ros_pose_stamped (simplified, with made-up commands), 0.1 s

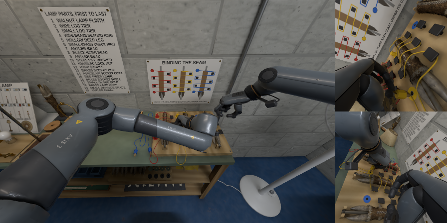R 531 -272 923, 0 0 -100, 45 90 0, 4, tips 18 32 107, 25 60 109, 6 44 75, -13 40 67. L 528 -61 817, 4 43 -90, -99 -10 -9, 0, tips 15 -40 107, 24 -50 109, 6 -45 63, -14 -43 56. Base. Head 0 40. Camera 135 -1 1284, 77 0 -64, 0 -100 0
right_pose: {position: {x: 0.5310, y: -0.2716, z: 0.9233}, orientation: {x: 0.229, y: 0.973, z: 0.002, w: 0.001}}
right_gripper: {position: 0.0039}
right_thumb: {thumb_x: 0.0176, thumb_y: 0.0317, thumb_z: 0.1073}
right_index: {index_x: 0.0252, index_y: 0.0604, index_z: 0.1089}
right_middle: {middle_x: 0.0056, middle_y: 0.0439, middle_z: 0.0748}
right_ring: {ring_x: -0.0131, ring_y: 0.0399, ring_z: 0.0665}
left_pose: {position: {x: 0.5282, y: -0.0608, z: 0.8174}, orientation: {x: -0.730, y: 0.647, z: 0.130, w: 0.177}}
left_gripper: {position: 0.0000}
left_thumb: {thumb_x: 0.0155, thumb_y: -0.0404, thumb_z: 0.1074}
left_index: {index_x: 0.0241, index_y: -0.0495, index_z: 0.1088}
left_middle: {middle_x: 0.0056, middle_y: -0.0451, middle_z: 0.0632}
left_ring: {ring_x: -0.0136, ring_y: -0.0430, ring_z: 0.0564}
base: {forward: 0.0000, left: 0.0000, turn_left: 0.000}
head: {pan: -0.002, tilt: 0.697}

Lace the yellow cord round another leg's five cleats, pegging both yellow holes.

right_pose: {position: {x: 0.5310, y: -0.2715, z: 0.9233}, orientation: {x: 0.229, y: 0.973, z: 0.002, w: 0.001}}
right_gripper: {position: 0.0042}
right_thumb: {thumb_x: 0.0175, thumb_y: 0.0319, thumb_z: 0.1072}
right_index: {index_x: 0.0251, index_y: 0.0605, index_z: 0.1089}
right_middle: {middle_x: 0.0056, middle_y: 0.0434, middle_z: 0.0753}
right_ring: {ring_x: -0.0132, ring_y: 0.0399, ring_z: 0.0666}
left_pose: {position: {x: 0.5290, y: -0.0619, z: 0.8169}, orientation: {x: -0.730, y: 0.647, z: 0.129, w: 0.177}}
left_thumb: {thumb_x: 0.0180, thumb_y: -0.0472, thumb_z: 0.1040}
left_index: {index_x: 0.0232, index_y: -0.0430, index_z: 0.1043}
left_ring: {ring_x: -0.0134, ring_y: -0.0430, ring_z: 0.0563}
base: {forward: 0.0001, left: 0.0000, turn_left: 0.000}
